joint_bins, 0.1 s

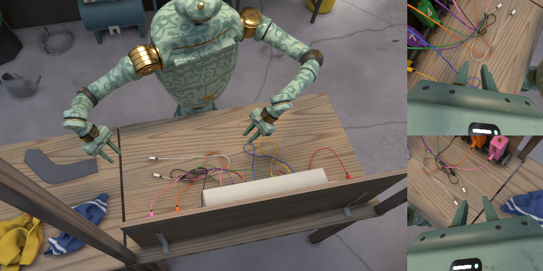R joints -19 54 60 119 136 -129 16, 319 -493 263, 42 30 -86, 57 -82 -1, 34. L joints 81 37 -78 106 115 -75 -7, 458 35 215, 0 -58 -82, -100 2 -1, 28. Torso joints 346. Base. Camera 933 -394 1320, -45 21 -87, 44 90 -1

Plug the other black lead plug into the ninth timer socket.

128 128 128 128 128 128 128 78 127 127 129 125 133 124 119 64 128 128 128 128
